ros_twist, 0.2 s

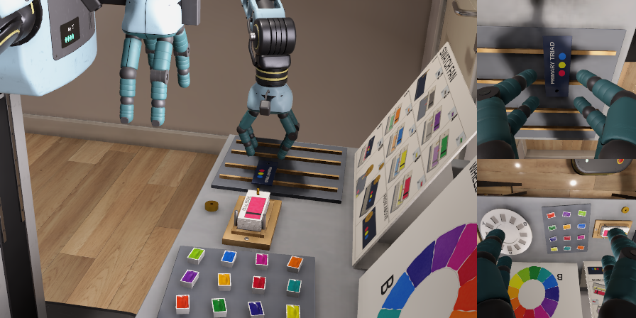R 365 -347 320, 0 0 -100, 0 100 0, 112, tips 19 -66 131, 19 66 131, -19 66 131, -19 -66 131. L 467 63 69, 0 0 -100, -100 2 0, 43, tips 19 30 131, 19 -30 131, -19 -29 132, -19 30 131. Base. Camera 579 -1091 611, -13 89 -44, 99 16 3

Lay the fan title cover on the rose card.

right_twist: {linear: {x: 0.000, y: 0.000, z: 0.000}, angular: {x: 0.00, y: 0.00, z: 0.00}}
right_gripper: {position: 0.112}
right_thumb: {thumb_x: 0.000, thumb_y: 0.000, thumb_z: 0.000}
right_index: {index_x: 0.000, index_y: 0.000, index_z: 0.000}
right_middle: {middle_x: 0.000, middle_y: 0.000, middle_z: 0.000}
right_ring: {ring_x: 0.000, ring_y: 0.000, ring_z: 0.000}
left_twist: {linear: {x: 0.000, y: 0.022, z: -0.038}, angular: {x: 0.00, y: 0.00, z: 0.00}}
left_gripper: {position: 0.044}
left_thumb: {thumb_x: 0.000, thumb_y: 0.000, thumb_z: 0.000}
left_index: {index_x: 0.000, index_y: 0.000, index_z: 0.000}
left_middle: {middle_x: 0.000, middle_y: 0.000, middle_z: 0.000}
left_ring: {ring_x: 0.000, ring_y: 0.000, ring_z: 0.000}
cmd_vel: {linear: {x: 0.000, y: 0.000}, angular: {z: 0.00}}
